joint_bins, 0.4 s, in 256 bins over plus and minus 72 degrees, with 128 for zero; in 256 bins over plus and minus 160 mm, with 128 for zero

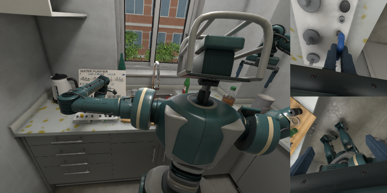R joints 162 53 -113 107 -39 113 -96, 281 -249 460, 0 0 -100, -47 -88 -1, 110. L joints 94 105 -97 108 77 -92 -69, 278 577 119, -7 19 -98, -95 -30 0, 11. Torso joints 390. Base. Camera -428 116 686, 85 17 -50, 24 -97 7

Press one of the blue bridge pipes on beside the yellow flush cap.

128 128 128 129 128 128 128 255 131 132 118 109 125 139 111 1 129 128 128 128
